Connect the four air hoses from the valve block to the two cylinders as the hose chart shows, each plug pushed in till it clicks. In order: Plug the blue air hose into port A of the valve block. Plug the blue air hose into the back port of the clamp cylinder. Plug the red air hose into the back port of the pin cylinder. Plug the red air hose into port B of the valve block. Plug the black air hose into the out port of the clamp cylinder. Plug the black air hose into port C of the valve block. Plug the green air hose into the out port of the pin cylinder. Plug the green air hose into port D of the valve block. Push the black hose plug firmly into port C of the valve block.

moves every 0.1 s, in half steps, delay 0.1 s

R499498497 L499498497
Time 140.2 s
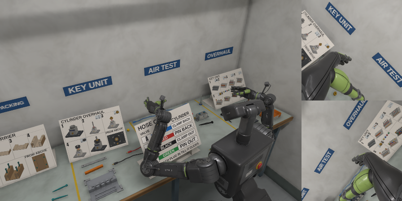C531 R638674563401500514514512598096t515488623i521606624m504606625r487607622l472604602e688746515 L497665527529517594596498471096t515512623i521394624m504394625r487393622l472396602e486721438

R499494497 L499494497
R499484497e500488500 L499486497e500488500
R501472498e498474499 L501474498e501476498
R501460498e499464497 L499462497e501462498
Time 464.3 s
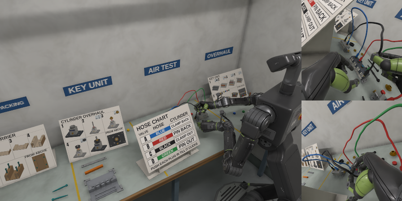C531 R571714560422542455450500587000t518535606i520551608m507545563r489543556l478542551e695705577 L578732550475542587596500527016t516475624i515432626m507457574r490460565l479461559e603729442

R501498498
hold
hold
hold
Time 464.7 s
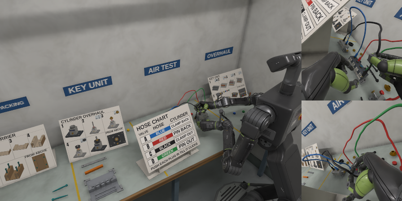C531 R571714560422542455450500587000t518535606i520551608m507545563r489543556l478542551e695705577 L578731551475542587596500527016t515475624i515431626m507457574r490460566l479461559e603729443

hold
L501498498
hold
L501498498
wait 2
L495498513
L490498531
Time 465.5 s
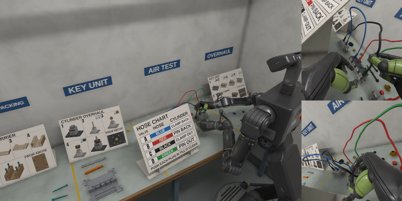C531 R571714560422542455450500587000t518535606i520551608m507545563r489543556l478542551e695705577 L577731551475542587596500527016t515475624i515431626m507457574r490460566l479461559e603729443

L487498538
L488500536e489498534
L491498529
L494498521
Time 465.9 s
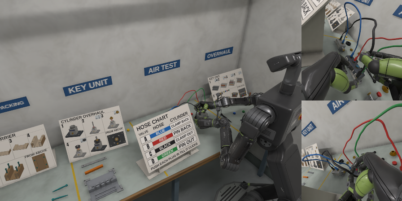C531 R571714560422542455450500587000t518535606i520551608m507545563r489543556l478542551e695705577 L574732559475542587596500527016t515475624i515431626m507457574r490460566l479461559e602729450

L495498517
L496496516
L498498510
hold
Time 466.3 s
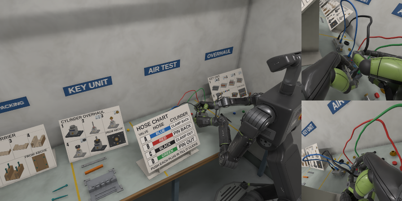C531 R571714560422542455450500587000t518535606i520551608m507545563r489543556l478542551e695705577 L573732563475542587596500527016t515475624i515431626m507457574r490460566l479461559e601729455

hold
hold
Lt500496501i500506500
hold
Lt500496500i500506500
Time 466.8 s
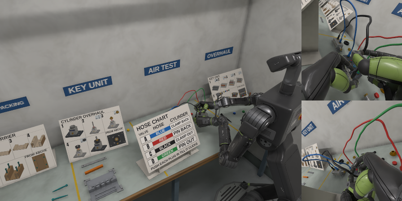C531 R571714560422542455450500587000t518535606i520551608m507545563r489543556l478542551e695705577 L573732563475542587596500527014t515474624i515434626m507457574r490460566l479461559e601729455

Lt500494500i501506500
Li501506500
Lt500496500i501506500
Lt499495500i500506500
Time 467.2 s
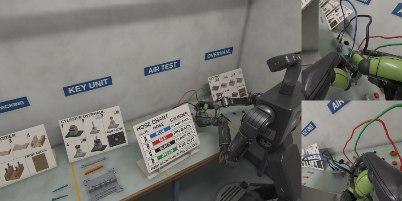C531 R571714560422542455450500587000t518535606i520551608m507545563r489543556l478542551e695705577 L573732563475542587596500527004t515468625i516441626m507457574r490460566l479461559e601729455

Lt500498499i500502499
Lt500494498i500506497m500500499
Lt501489496i502511495m500500497r500500497l500500497
Lt501486496i502513495l501500497
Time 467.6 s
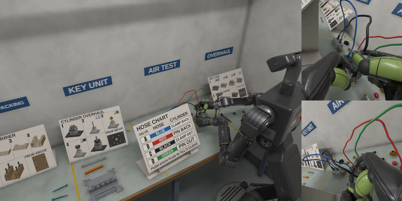C531 R571714560422542455450500587000t518535606i520551608m507545563r489543556l478542551e695705577 L573732563475542587596500527002t515467624i516443625m507456573r490460565l479461559e601729455

Lm500500497r500500497
Lm500500497r500500497l501499498
Lm500500497l500500498
Lm500500497r500500497l500500498
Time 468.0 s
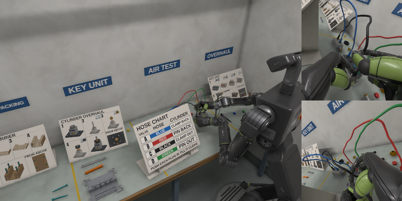C531 R571714560422542455450500587000t518535606i520551608m507545563r489543556l478542551e695705577 L573732563475542587596500527001t515466624i516443625m507456570r490460562l479460556e601729455

Lm500500497r500500497l500500498
hold
Lm500500497r500499497l500499498
hold
Lm500500497l500499498
hold
Lt502488496m500499498r499499499l500499499
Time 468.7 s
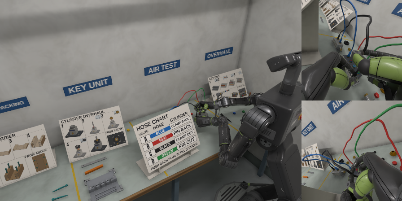C531 R571714560422542455450500587000t518535606i520551608m507545563r489543556l478542551e695705577 L573732563475542587596500527001t515466624i516443625m507456564r491459557l479459551e601729455

hold
Lt503480492i504520491m500499500r499498500
Lt504469486i506530484
Lt504469485i507531483r500499500
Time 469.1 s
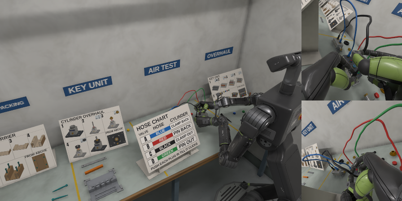C531 R571714560422542455450500587000t518535606i520551608m507545563r489543556l478542551e695705577 L573732563475542587596500527001t515465624i516444625m507455563r490458556l478458551e601729455

Lt504469485
hold
hold
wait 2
R487498499 L487498499
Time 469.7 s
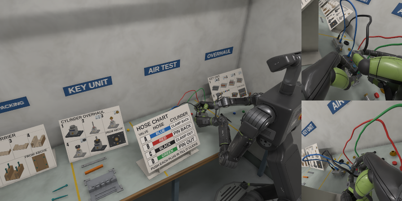C531 R571714560422542455450500587000t518535606i520551608m507545563r489543556l478542551e695705577 L573732563475542587596500527000t515464624i516444625m507455563r490457556l478458551e601729455

R475498499 L474498501
R468498498 L468498500
R468498500 L468498498
R472498500 L470498499
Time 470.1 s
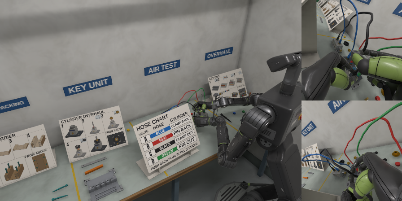C531 R567714560422542454450500586000t518535606i520551608m507545563r489543556l478542551e691705576 L569732564476542587596500527000t515464624i516444625m507455563r490457556l478458551e599729455

R477498499 L477496499
R487498499 L486496499
hold
hold
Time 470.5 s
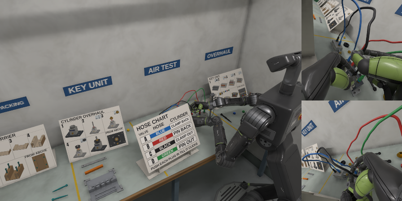C531 R561714560422542454450500586000t518535606i520551608m507545563r489543556l478542551e686704575 L563732564476542587596500527000t515464624i516444625m507455563r490457556l478458551e596728454

hold
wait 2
Rt500507496i500495495m500500502r500499502l500499501 L503498499
Rt499499499i498506499m499500506r500499503l500499503
Rt499494500i498514500m499501508r501498508l501497506
